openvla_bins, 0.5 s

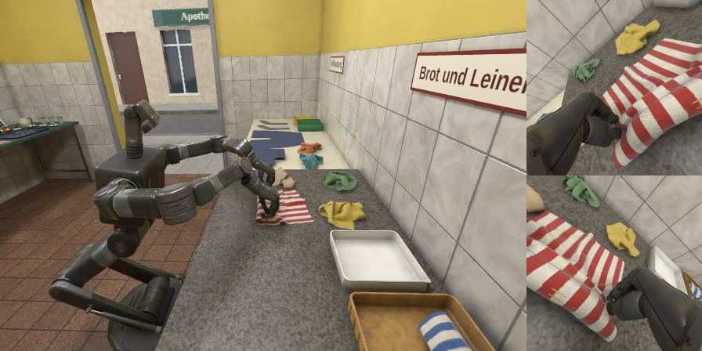R 24 145 1041, 3 91 41, 100 -4 2, 0, tips 14 40 125, 21 50 125, 3 49 125, -13 47 122, -28 49 110. L 18 54 1246, 3 91 41, -100 4 -2, 0, tips 14 -37 125, 21 -50 125, 4 -50 125, -13 -46 122, -28 -49 110. Base. Camera 604, -3 -91 -41

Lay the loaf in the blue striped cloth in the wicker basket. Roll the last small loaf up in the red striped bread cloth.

133 133 131 128 128 128 0 128 128 128 128 128 128 128 128 128 128 128 128 128 128 128 133 133 131 128 128 128 0 128 128 128 128 128 128 128 128 128 128 128 128 128 128 128 128 128 128
